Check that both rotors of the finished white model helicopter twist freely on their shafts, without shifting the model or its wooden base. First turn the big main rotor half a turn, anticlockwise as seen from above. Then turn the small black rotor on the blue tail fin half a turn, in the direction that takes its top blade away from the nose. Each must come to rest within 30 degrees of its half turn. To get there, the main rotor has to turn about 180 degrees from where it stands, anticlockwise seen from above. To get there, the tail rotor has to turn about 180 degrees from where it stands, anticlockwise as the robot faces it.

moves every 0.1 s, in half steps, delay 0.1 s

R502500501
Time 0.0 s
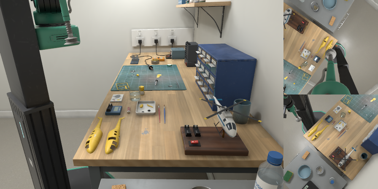C522 R449523402507600499420505440040e415414466

hold
R506500499498496499500
R511502496497490500500
R519506493494484501500
R526510488493478499500
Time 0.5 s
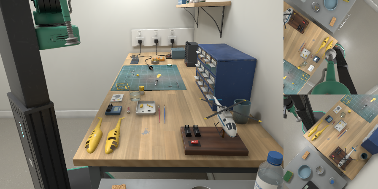C522 R450524402507600498422505437040e415414465

R533512483491470498500
R538512479488464498500
R546514479488460498500
R553518477486454498500
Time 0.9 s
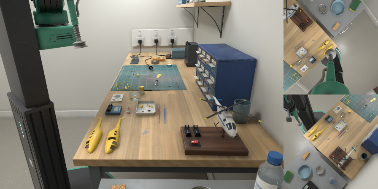C522 R457526398509599494438501422040e418416462

R562520476483448499500
R569522477480444499500
R576524477480440499500
R580524478477436499500
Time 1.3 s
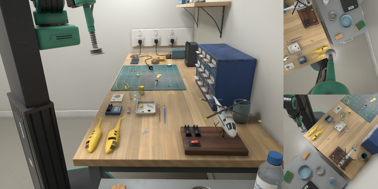C522 R470531392513598487472491404040e424419458

R585526482474432500500
R591526487473430501500
R596528491471428504500
R599530497468426504500
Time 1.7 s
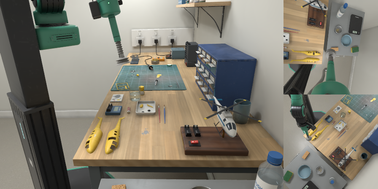C522 R489537388521595478523474406040e433425453

R601532504466424503500
R602530509466424503500
R602528518465426505500
R600528523462428505500
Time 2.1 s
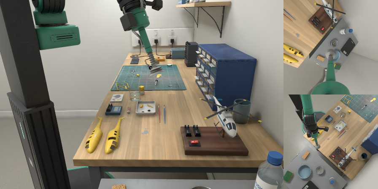C522 R511544388532590471569457442040e443432451

R598530529461428504500
R597528534459430505500
R592526540459434505500
R587526546461438504500
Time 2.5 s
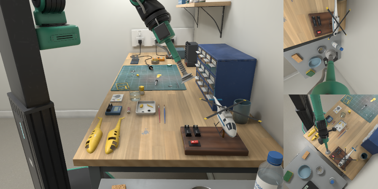C522 R533551393545583467588453501040e454441452

R581524549461440504500
R576522550461444504500
R569522552463448503500
R560520553463454503500
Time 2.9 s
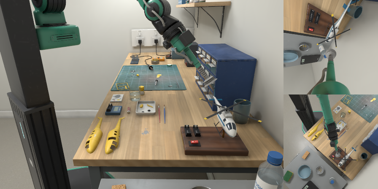C522 R551557403557575467577464552040e462450455

R553516549465458502500
R545514546469462500500
R539512543473466501500
R533510538476472501500
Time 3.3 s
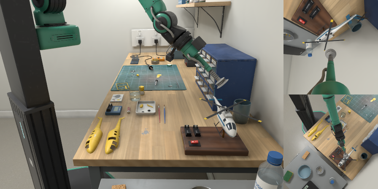C522 R563561414566569469556483581040e468457458

R526508532480478499500
R518506525484482500500
R512504520489486501500
R507502514493492499500
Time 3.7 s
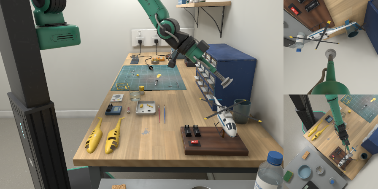C522 R570564420571564471540497592040e471461461

R502500507
hold
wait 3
R497498500
R496498502
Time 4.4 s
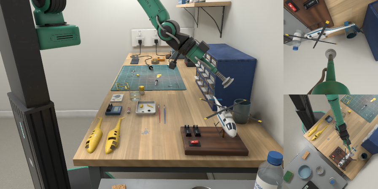C522 R571564422572563472537500593040e471461462

R496496502
hold
R497498500
hold
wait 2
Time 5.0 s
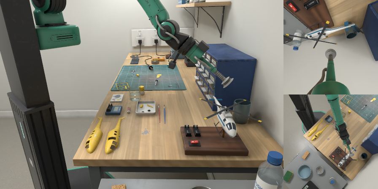C522 R571564422572563472537500593040e471461462

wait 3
R499514502
R500532503
R500544503
R502546501
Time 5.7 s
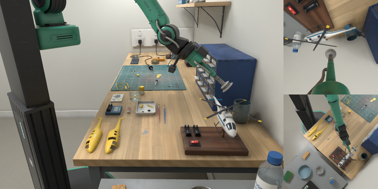C522 R571569422572564472537499593040e472464461

R497542500
R494532501
R494518501
R490510502
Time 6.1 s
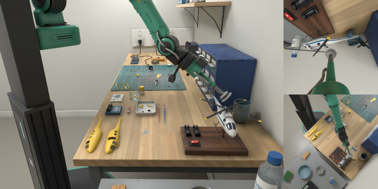C522 R570578422572563472537499593040e474472460

R487504500499500502500
R483500499
R480500499500502500500
R480500499
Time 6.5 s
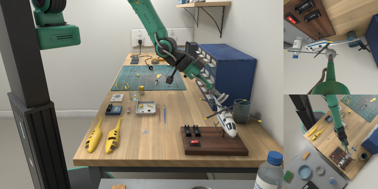C522 R568579422571564471537500593040e474472460

R483498499
R484496497500502500500
R481498497
R480498496500502503500
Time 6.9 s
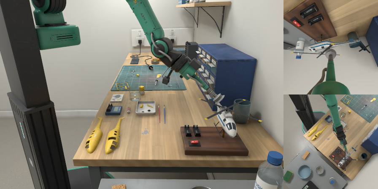C522 R564579421571564470538500592040e473469459

R479498491
R475500487500504500500
R473500480500506500500
R473496473500506500500
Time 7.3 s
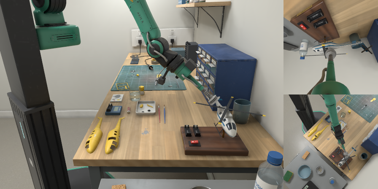C522 R559579418570565469541500591040e471468458

R476498470500506500500
R480500465500508500500
R486498460500508500500
R493498458500506500500
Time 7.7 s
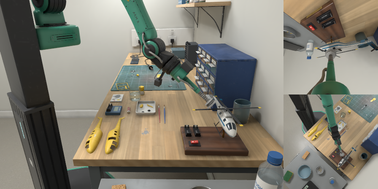C522 R555579411568565466545500589040e470467455

R500498456498506499500
R508498460498506499500
R515498460498506499500
R521498465
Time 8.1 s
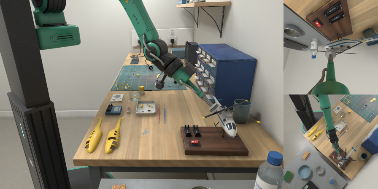C522 R556579402567564462549500587040e469470452

R524498471498502499500
R526496478
R524498484500500497500
R524496486
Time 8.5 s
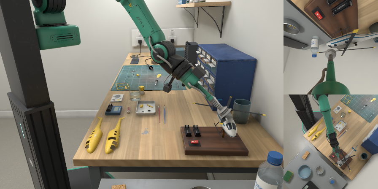C522 R561579395567563461550500586040e470475450

R523498491498500499500
R522496495
R520498498
R518498500500498497500
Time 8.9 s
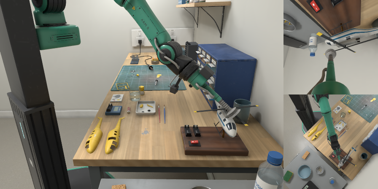C522 R567579393567563461550500586040e471480449

R516498500
R510498501
R507498504
R505498504
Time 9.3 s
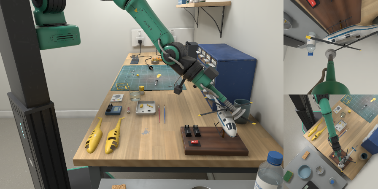C522 R570579393568562461550500587040e471483449

R496494502
R489488501
R489476501
R492464504
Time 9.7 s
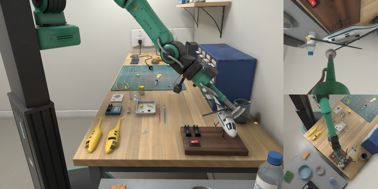C522 R569577393568562461550500587040e471480449

R495458519500496503500
R494462539502490504500
R492468563502484504500
R489474582501480506500
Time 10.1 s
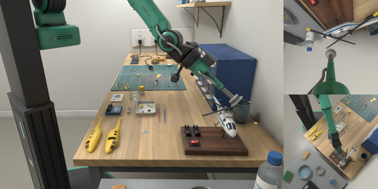C522 R568569401570563466543500590040e470469452

R489478592501478506500
R489484595502478504500
R488490596503478505500
R489492595502478507500
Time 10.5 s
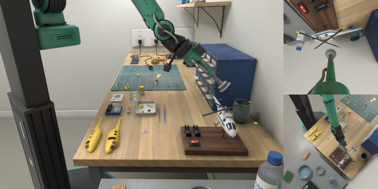C522 R566565419572566477530501595040e469461457

R486496595502478507500
R487500593502480504500
R489500582502482504500
R491500568502484504500
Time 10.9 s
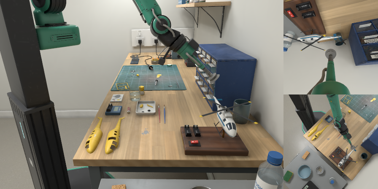C522 R563565439572569489515501599040e468454463

R493500549503488503500
R495502535502492501500
R496500523500494500500
R496500515500496500500
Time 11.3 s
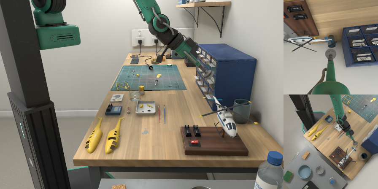C522 R562565449571570495507500600040e468452467

hold
R497500503
hold
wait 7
R497512500
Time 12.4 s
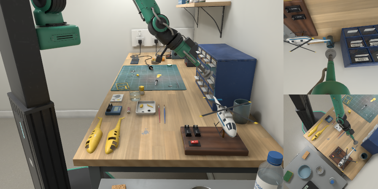C522 R562565450571570496506500600040e468452467

R494526501
R496538499
R501544498500500500500
R503542500
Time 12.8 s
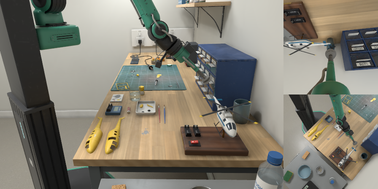C522 R561572450571571496506500600040e470456467

R503534500
R503524500
R504516501
R506508502
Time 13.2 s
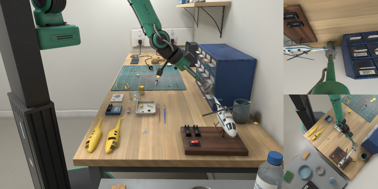C522 R563580450571571496506500600040e473464466

R506502502
R505500504
R503498505
R502496510
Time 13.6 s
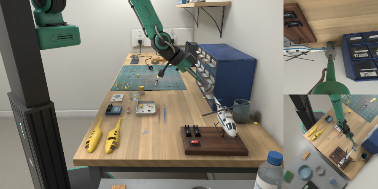C522 R564580450571571496506500600040e474465466

R500498513
R498502514
R498504514
R500506513
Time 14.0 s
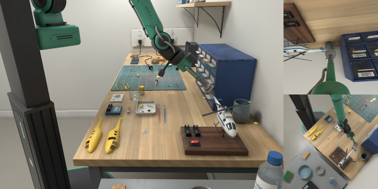C522 R564581453571571496506500600040e474465468

R499508510
R499510507500498500500
R499510504
R499512502
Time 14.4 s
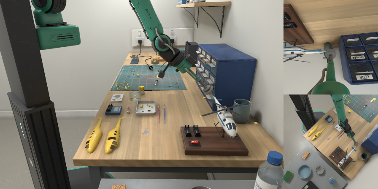C522 R565583455571571496505500600040e475466469

R497514500
R497512497
R498508493
R498508490
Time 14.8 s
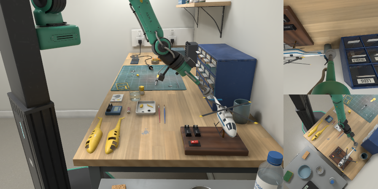C522 R564586454571571497505500600040e475469468

R499506489
R497504487
R497500487
R495500493
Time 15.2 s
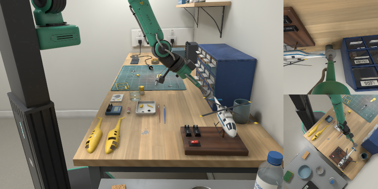C522 R564588452571571497505500600040e475471467

R493498499
R485498503
R477496502
R469486503
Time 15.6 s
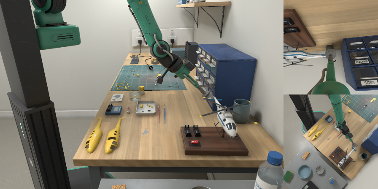C522 R561587451571571497505500600040e475469466

R462472502
R461452504
R461436504
R465416502
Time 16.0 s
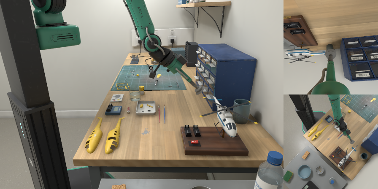C522 R554580452571570496505500600040e471462466

R467406502
R475418502
R482432503
R487454503
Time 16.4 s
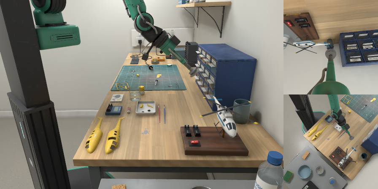C522 R548561452571570496505500600040e463445468

R492468501
R494482501
hold
R499498502
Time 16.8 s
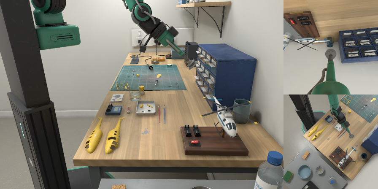C522 R547555452571571496505500600040e458439469

hold
hold
hold
hold
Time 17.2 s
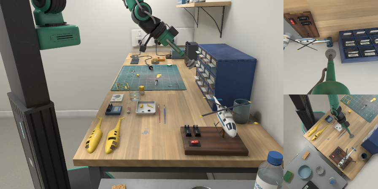C522 R547555452571571497505500600040e458439469

hold
R500500500
hold
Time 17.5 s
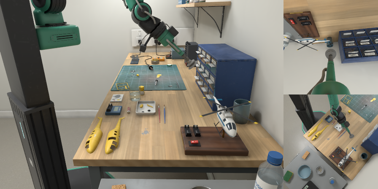C522 R547555452571571497505500600040e458439469

hold
hold
hold
hold
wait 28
done
